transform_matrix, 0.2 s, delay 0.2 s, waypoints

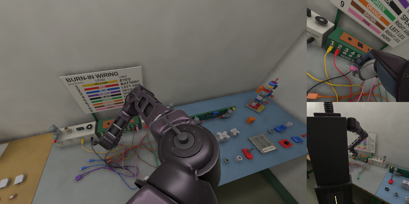R 466 -237 112, 9 5 -99, 50 -87 0, 7, tips 12 31 104, 20 49 105, 5 50 105, -8 35 47, -18 35 43. Base. Head -60 46. Camera 91 -72 793, 35 -60 -72, -87 -50 0
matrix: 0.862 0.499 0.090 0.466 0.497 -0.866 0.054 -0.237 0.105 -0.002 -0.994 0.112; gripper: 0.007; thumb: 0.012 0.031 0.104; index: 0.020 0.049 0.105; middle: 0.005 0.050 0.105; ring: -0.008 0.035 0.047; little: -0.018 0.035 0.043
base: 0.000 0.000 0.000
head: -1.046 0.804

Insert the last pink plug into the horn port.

matrix: 0.901 0.429 0.064 0.449 0.421 -0.900 0.111 -0.247 0.106 -0.073 -0.992 0.111; gripper: 0.000; thumb: 0.014 0.043 0.100; index: 0.018 0.041 0.103; middle: 0.005 0.045 0.103; ring: -0.009 0.035 0.047
base: 0.000 0.000 -0.001
head: -1.044 0.805
